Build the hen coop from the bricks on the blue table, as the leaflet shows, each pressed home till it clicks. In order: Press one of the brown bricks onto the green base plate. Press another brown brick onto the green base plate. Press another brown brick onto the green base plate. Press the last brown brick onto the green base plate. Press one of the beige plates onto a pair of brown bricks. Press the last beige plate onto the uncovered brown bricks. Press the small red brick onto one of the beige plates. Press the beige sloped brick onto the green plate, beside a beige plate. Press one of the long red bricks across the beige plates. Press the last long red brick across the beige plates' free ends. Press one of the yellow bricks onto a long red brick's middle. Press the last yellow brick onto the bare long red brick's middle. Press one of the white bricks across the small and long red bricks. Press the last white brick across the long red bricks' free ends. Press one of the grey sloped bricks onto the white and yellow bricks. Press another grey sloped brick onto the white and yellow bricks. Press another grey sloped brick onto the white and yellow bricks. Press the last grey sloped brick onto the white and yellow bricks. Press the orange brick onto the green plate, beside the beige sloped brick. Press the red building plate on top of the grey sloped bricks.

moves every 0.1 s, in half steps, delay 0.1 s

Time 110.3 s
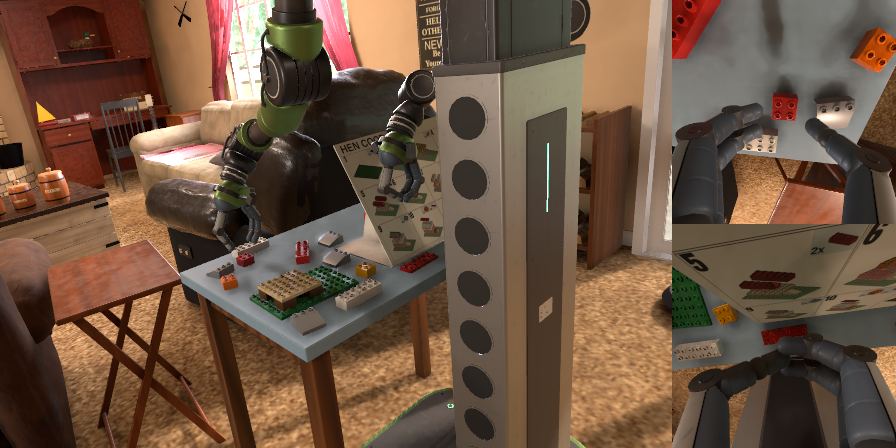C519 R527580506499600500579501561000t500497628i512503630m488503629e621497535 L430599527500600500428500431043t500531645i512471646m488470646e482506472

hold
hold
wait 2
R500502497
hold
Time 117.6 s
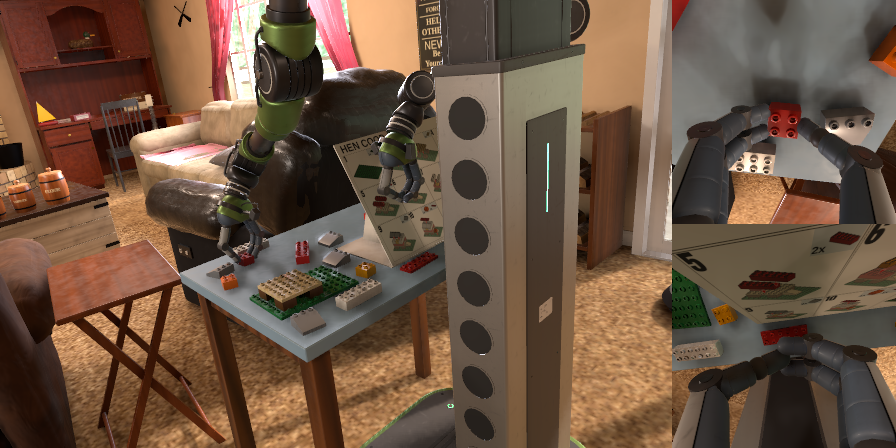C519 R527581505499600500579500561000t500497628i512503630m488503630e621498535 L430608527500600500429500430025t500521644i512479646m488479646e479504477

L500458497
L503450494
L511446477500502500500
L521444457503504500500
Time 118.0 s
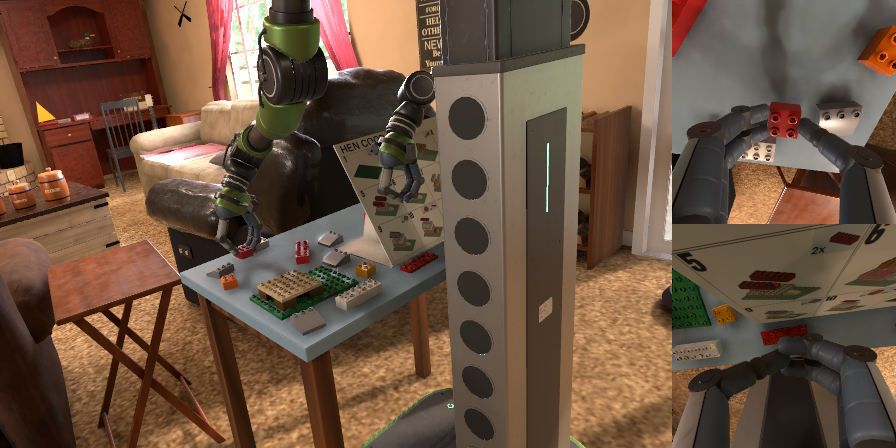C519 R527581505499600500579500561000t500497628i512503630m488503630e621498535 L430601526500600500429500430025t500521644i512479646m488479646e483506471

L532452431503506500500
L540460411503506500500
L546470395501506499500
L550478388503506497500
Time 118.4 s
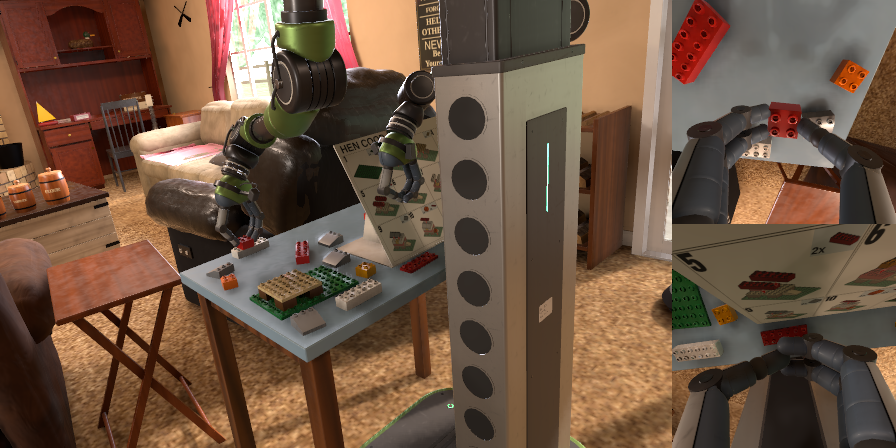C519 R527581505499600500579500561000t500497628i512503630m488503630e621498535 L436593515500600502426501432025t500521644i512479646m488479646e493509454

L553486385503506497500
L553492382503506497500
L554498381501506499500
L554504381501506499500
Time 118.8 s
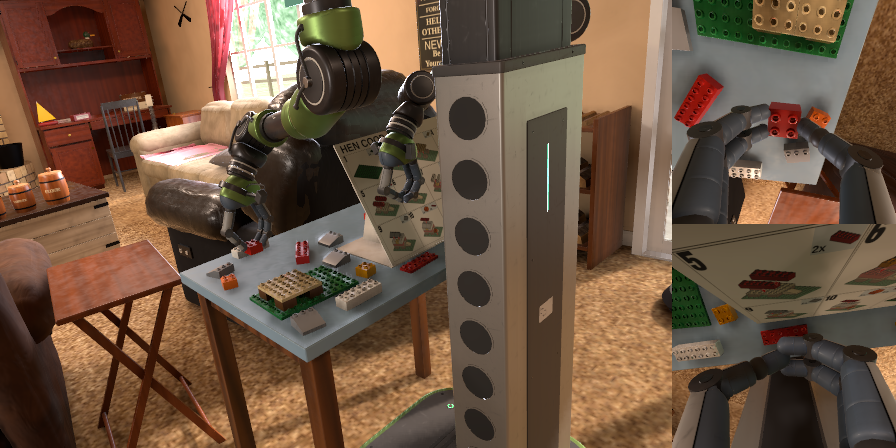C519 R527581505499600500579500561000t500497628i512503630m488503630e621498534 L445591495502600503424504435025t500521644i512479646m488479646e506507436

L554512384501506499500
L550522391503506497500
L541532412
L528536438501504499500
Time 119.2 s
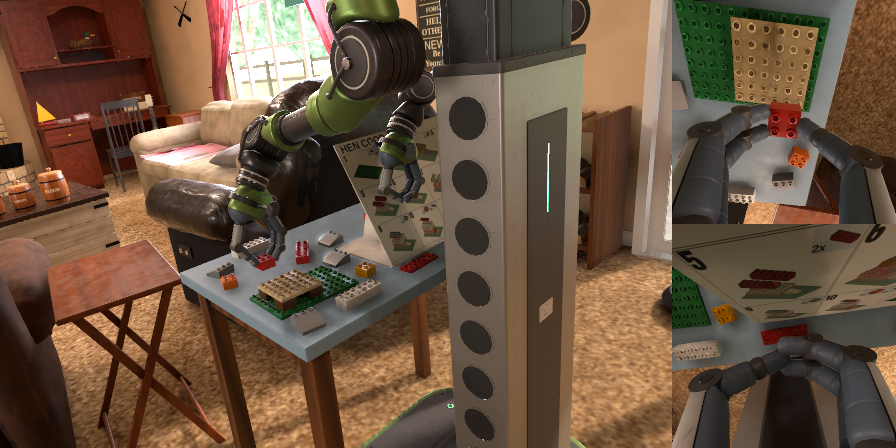C519 R527581505499600501579500561000t500497628i512503630m488503630e621498535 L454593475504600504422506438025t500521644i512479646m488479646e520501425

L516528466
hold
hold
hold
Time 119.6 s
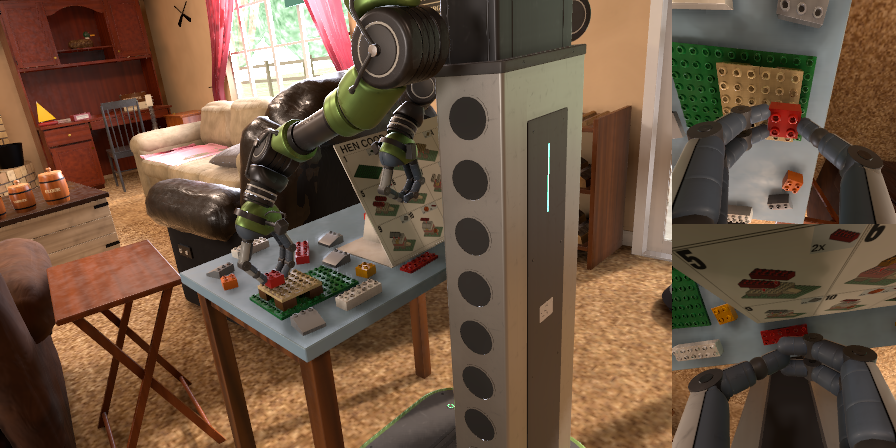C519 R527581505499600501579500561000t500497628i512503630m488503630e621498535 L456597469504600505421506439025t500521644i512479646m488479646e523500424

hold
hold
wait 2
L500506503
L500512503499502499500
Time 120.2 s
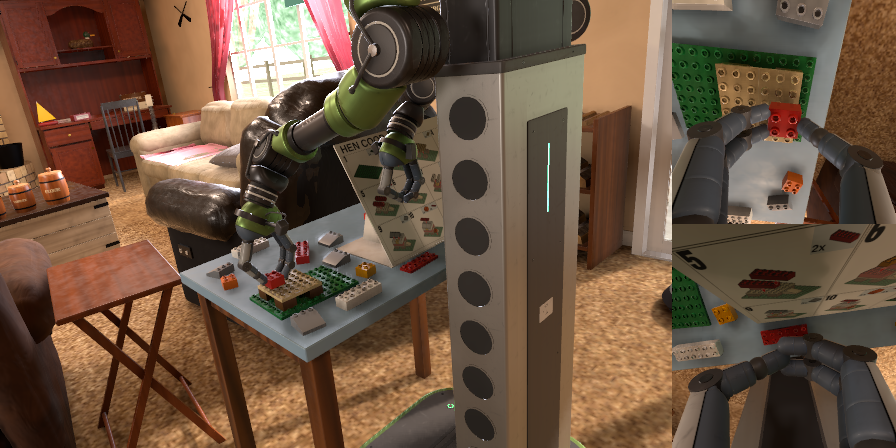C519 R527581505499600501579500561000t500497628i512503630m488503630e621498535 L457597469504600505421506439025t500521644i512479646m488479646e522500424

L500514503
L500510500
L499506499
hold
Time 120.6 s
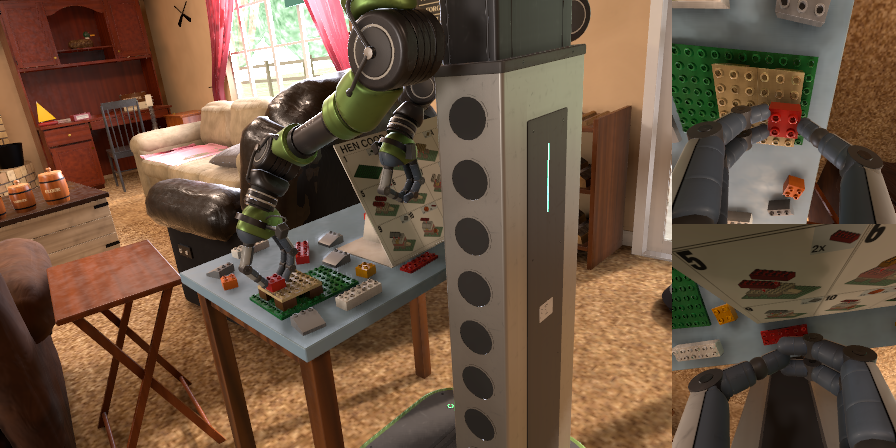C519 R527581505499600501579500561000t500497628i512503630m488503630e621498535 L457600469505600504420506440025t500521644i512479646m488479646e521501425

L500502497
L501500499
L503500500
L503502503
hold
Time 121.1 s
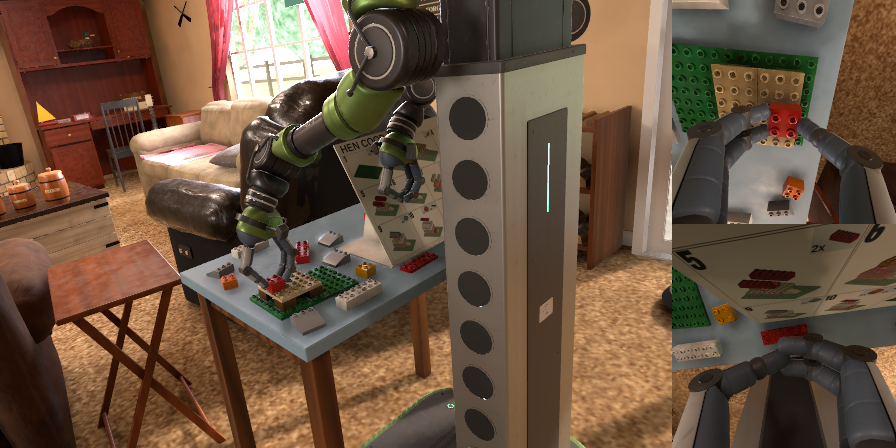C519 R527581505499600501579500561000t500497628i512503630m488503630e621498535 L457600469505600504421506440025t500521644i512479646m488479646e521501425

L499502504t500473489i500527488m500527488
L496502502
hold
L499504499
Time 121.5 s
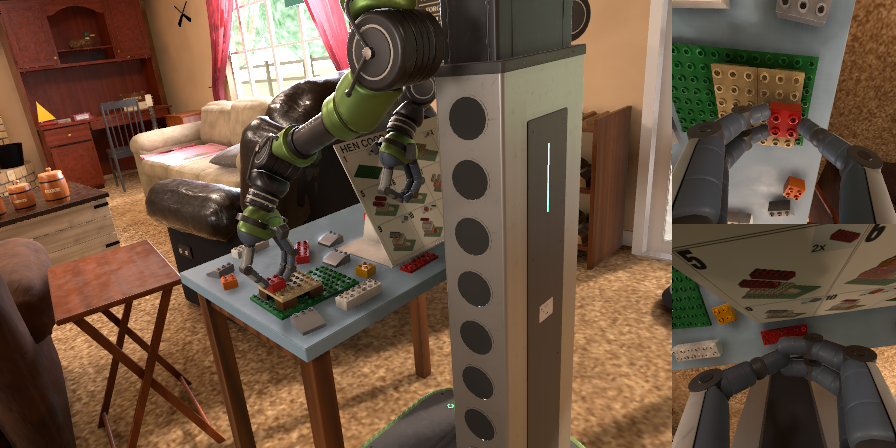C519 R527581505499600501579500561000t500497628i512503630m488503629e621498535 L457600470505600504420506440025t500521644i512479646m488479646e521501425

L501506499
L503510497
L503516497
L503520497
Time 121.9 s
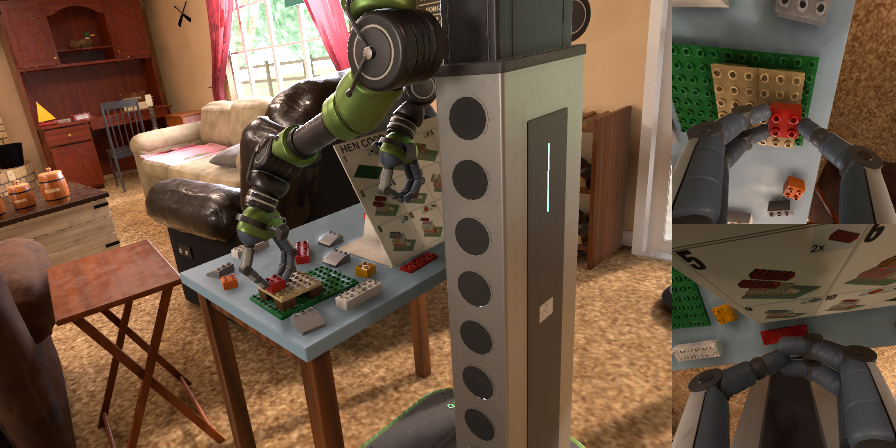C519 R527581505499600501579500561000t500497628i512503630m488503630e621498535 L457600469505600504420506440025t500522644i512480646m488480646e521501425

L504522496
hold
Lt500470485i500524490m500524490
hold
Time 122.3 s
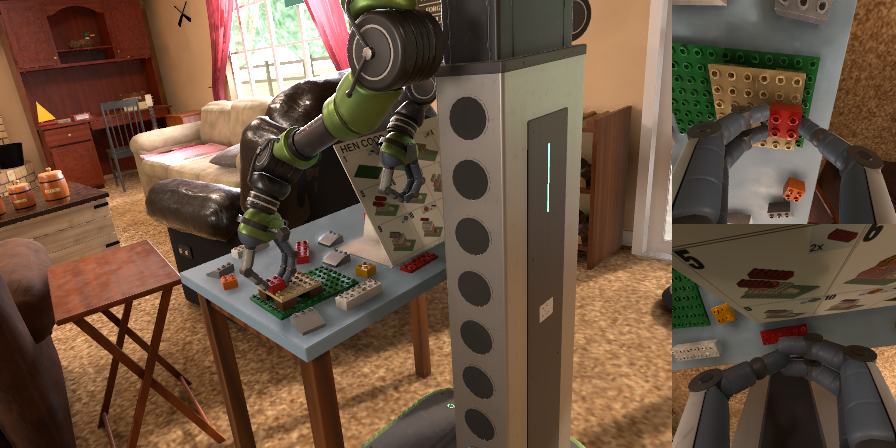C519 R527581505499600501579500561000t500497628i512503630m488503630e621498535 L457601470504600504420506440025t500521644i512479645m488480646e521501425

hold
hold
L506518497
hold
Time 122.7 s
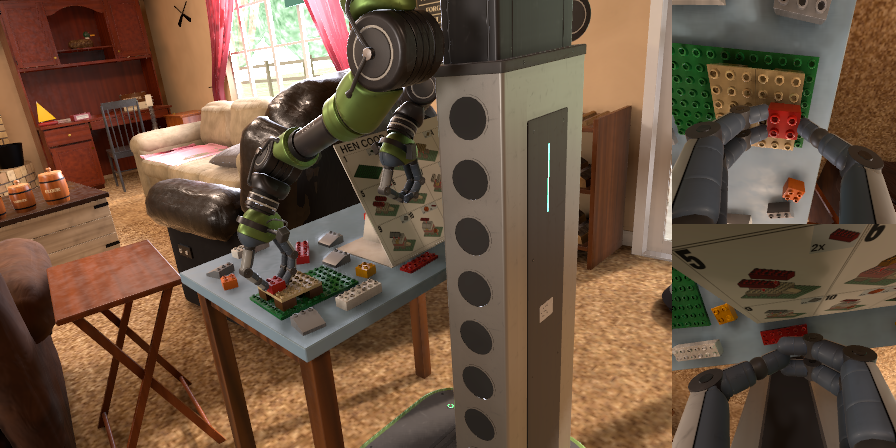C519 R527581505499600501579500561000t500497628i512503630m488503629e621498535 L457601469504600504420506440025t500520643i512479645m488479646e521501425

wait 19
Rt500501500i500499501m500500501
Rt500491509i500509508m500509508
Rt500464520i500530520m500530520
Rt500446519i500554519m500553518
Rt500441507i500553510m500553509
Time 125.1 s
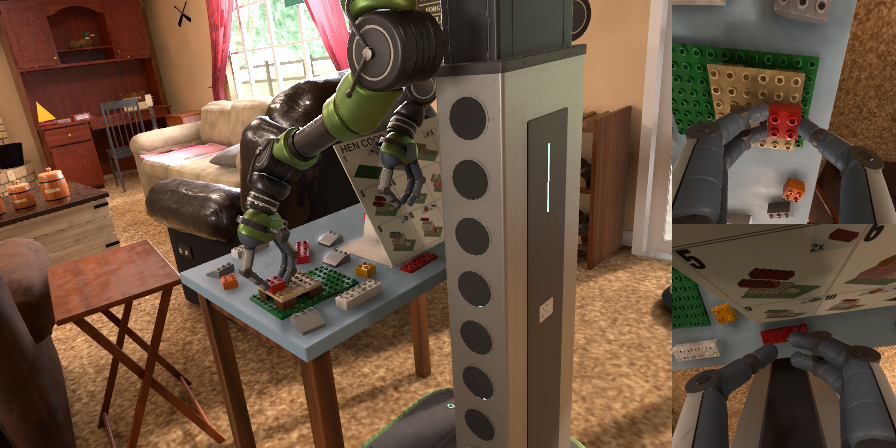C519 R527581505499600501579500561049t500465648i512531649m488531649e621498535 L457601469504600504420506440025t500520643i512479645m488479646e521501425

Ri500538499m500536500
Ri500522495m500519497
Rt500492498i500512496m500513497
hold
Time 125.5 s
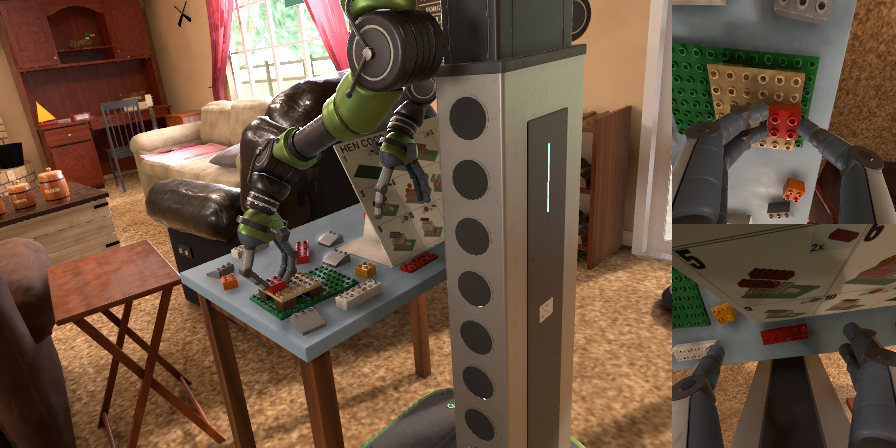C519 R527581505499600501579500561126t500426646i512571648m488569648e621498535 L457601469504600504420506440025t500520643i512479645m488479646e521501425

R499492504t500506499i500496498m500497498 L503514497t500474489i500522492m500523492
R496470513500504500500t500512499i500489499m500489499 L501506499500500500500t500477491i500520494m500520493
R494442527500506500500t500511499i500489499 L500502500t500486496i500512497m500512497
R490410546501510501500t500511500i500489500m500490500 L500502500t500497499i500503499m500503499
